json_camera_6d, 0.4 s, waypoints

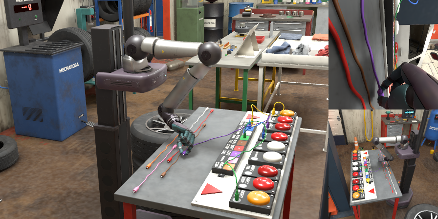R 86 183 1734, -16 85 -50, 93 -4 -37, 0, tips 11 38 124, 16 59 126, 7 44 68, -9 40 60, -21 39 54. Base. Camera 764, -2 -94 -33
{"arm": {"position": [0.086, 0.183, 1.734], "rotation": [0.335, 0.520, 0.786, 0.929, -0.044, -0.367], "gripper": 0.000, "thumb": [0.011, 0.038, 0.124], "index": [0.016, 0.059, 0.126], "middle": [0.007, 0.044, 0.068], "ring": [-0.009, 0.040, 0.060], "little": [-0.021, 0.039, 0.054]}, "base": [0.000, 0.000, 0.000]}

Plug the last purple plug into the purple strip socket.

{"arm": {"position": [0.086, 0.169, 1.729], "rotation": [0.333, 0.520, 0.786, 0.930, -0.042, -0.366], "gripper": 0.000, "thumb": [0.016, 0.050, 0.120], "index": [0.018, 0.045, 0.121], "middle": [0.007, 0.044, 0.063], "ring": [-0.010, 0.041, 0.057], "little": [-0.021, 0.040, 0.052]}, "base": [-0.001, 0.000, 0.000]}
